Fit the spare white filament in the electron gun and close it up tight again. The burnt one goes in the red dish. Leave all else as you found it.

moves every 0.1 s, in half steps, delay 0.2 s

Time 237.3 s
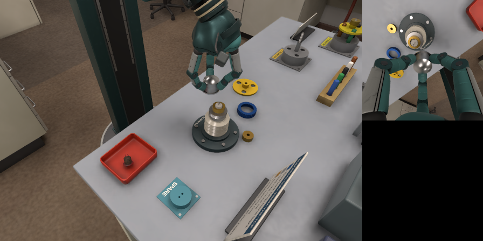C548 R519591359500600501413499550031t500477652i520512652m478512652e475552422

hold
R501504498
hold
hold
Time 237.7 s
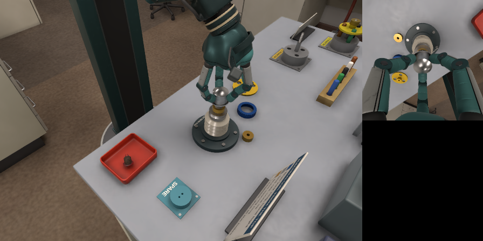C548 R522593355500600500413500550031t500477652i520512652m478512652e476551420

R500500500
R500504500
R500508500
R500510500
R500510500
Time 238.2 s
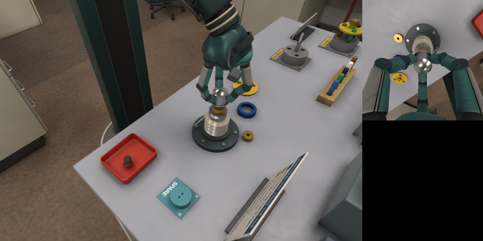C548 R522594355500600500413500550031t500477652i520512652m478512652e476551420

R500510500
R500510500
R500510500
R500510500
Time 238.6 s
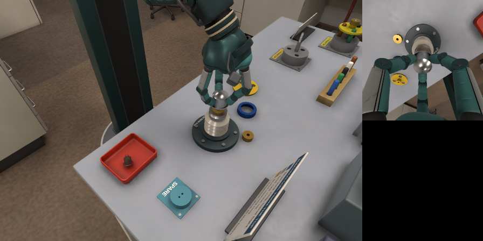C548 R522596355500600500413500550031t500477652i520512652m478512652e476551421

R500510500
R499510502
R499510502
R500510500
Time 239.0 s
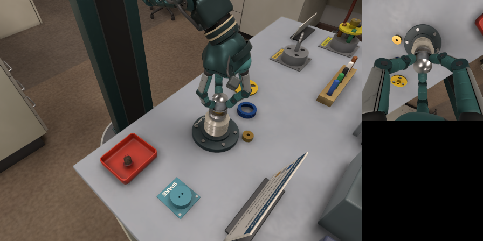C548 R522598355500600500413500550031t500477652i520512652m478512652e476552421

R500510500
R500508500
R500510500
R500508500
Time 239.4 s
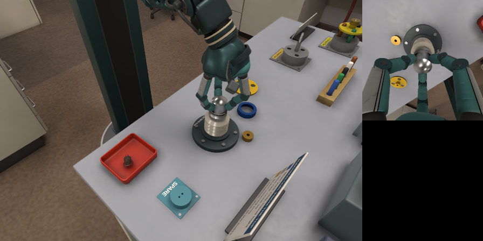C548 R522600355500600500413500550031t500477652i520512652m478512652e476552421

R500506500
hold
hold
Rt500505498i493497497m507496497
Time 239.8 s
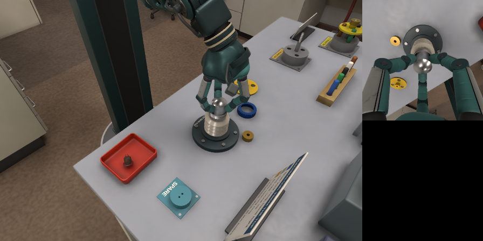C548 R522602355500600500413500550031t500477652i520512652m479512652e476552421

R500502500t500502499i497499499m503499499
Rt500499500i501500500m499500500
R500500500t500499500i501501500m499501500
Rt500498500i502501500m498501500
R500494500t500498500i502501500m498501500
R500480500t500494500i505503500m495503500
R501462503t500489500i510506500m491505500
R516450513501498503500t500485500i513508500m488507500
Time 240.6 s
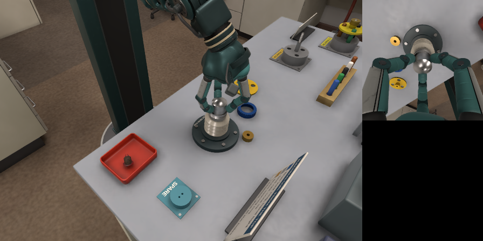C548 R522601355500600500413500550037t500474652i523513652m476514652e476552421

R534448527m491505500
R559466546503496503500
R577492560502496505500
R585514566
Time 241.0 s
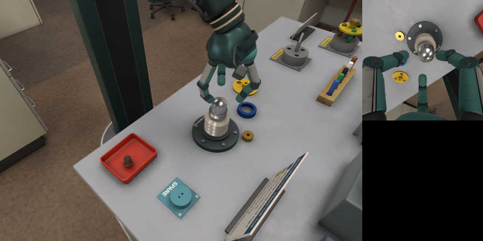C548 R525592357499600500413499549063t500460652i534520653m466520653e478551421

R580530563501496503500
R562554549501496503500
R543580533503496503500
R521594517
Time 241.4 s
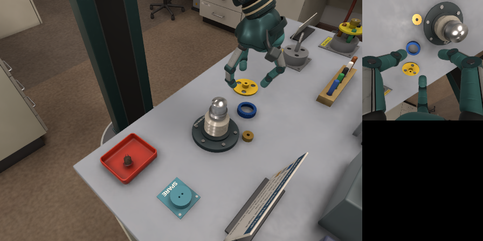C548 R541594370496600501412496547067t500458652i536521652m464521653e485551425

R507594505502496501500
R500576500
R498552499500498500500
R498526499
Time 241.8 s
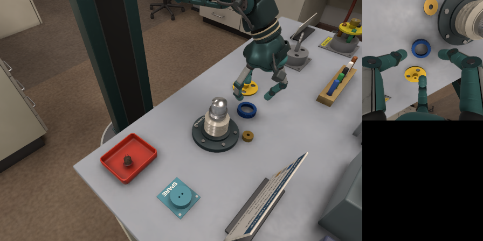C548 R547612375494600503411493545067t500458652i536521652m464521653e488550427

hold
hold
hold
R500514500
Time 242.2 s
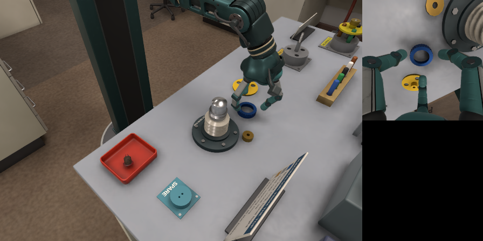C548 R547619375494600503410493544067t500458652i536521652m464521653e488550426

R502526501
R502532501
R500528500
R499522502
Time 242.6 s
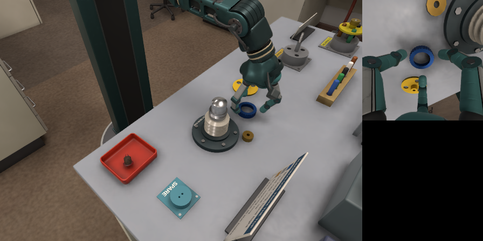C548 R547622375494600503411493544067t500458652i536521652m464521653e488550426

R500516500
R500508500
hold
hold
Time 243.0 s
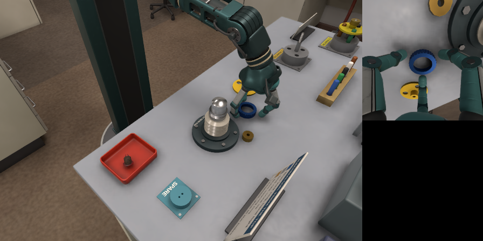C548 R547626375494600503410493544067t500458652i536521652m464521653e490549425

hold
Rt500505500i496497500m505497500
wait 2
Rt500505500i496497500m505497500
Ri496497500m505497500
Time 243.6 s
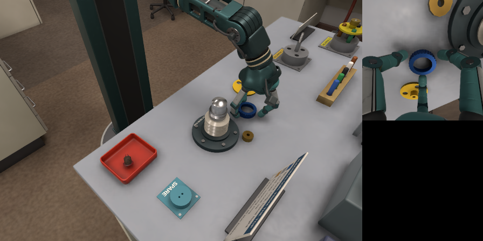C548 R547626375494600503410493544059t500462652i533519653m468519653e489549425

Rt500505500i496497500
Rt500505500i496497500m505497500
Rt500503499i495497498m505497498
Rt500509497i487493495m513492495
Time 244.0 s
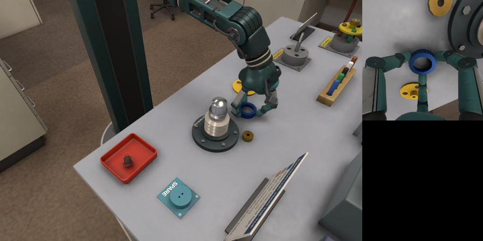C548 R547626375494600503410493544051t500466653i530517653m471516653e489549425

Rt500515494i480488491m521488490
R500490500t500516494i479488491m521488490
R500472500
R500450500500496500500
R500436500500486500500
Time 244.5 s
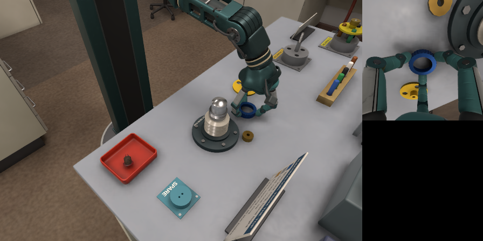C548 R547625375494600503410493544048t500467652i529517652m473516652e489549425

R501420498500474500500
R500404500500464500500
R493398495500454500500
R484398487501446503500
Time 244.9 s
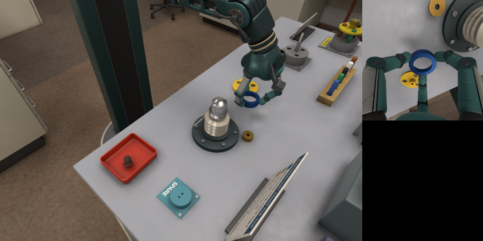C548 R547613375494600502407493535048t500468652i529517652m473516652e487550426

R465414470501442503500
R440444451502442501500
R424472438502444501500
R417490433502450501500
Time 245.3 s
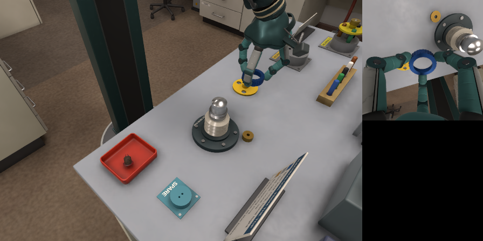C548 R542592371493600499400493495048t500468652i529517652m473516652e487547419

R425500441502456501500
R441508454502464501500
R463516470500470500500
R481522483500478500500
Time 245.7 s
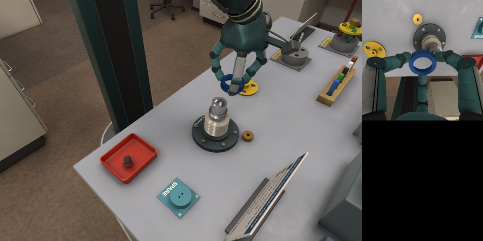C548 R526590358494600497408493461048t500468652i529517652m473516652e482543409

R492522494499486502500
hold
hold
hold
